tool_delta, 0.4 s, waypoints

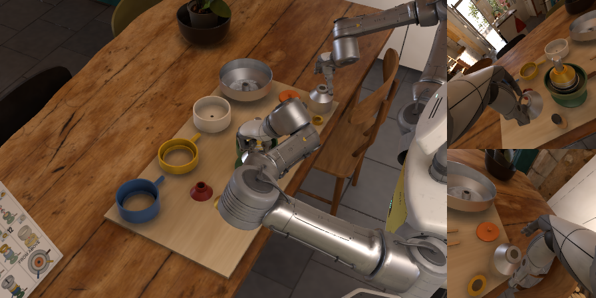R 338 1267 1533, 0 100 0, -18 0 98, 104, tips 9 -11 133, 25 111 135, 7 113 135, -11 44 72. L 73 1158 1091, 1 100 0, 87 0 -49, 12, tips 16 -30 122, 18 -70 123, 7 -48 69, -11 -46 61. Base. Camera 1396, -1 72 69, 100 1 0

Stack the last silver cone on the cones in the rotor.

R500500500500500500500t501501500i500502499m500500500r500500500 L585465466500506500488t500494498i500505498m500500501r500501501 B500500500
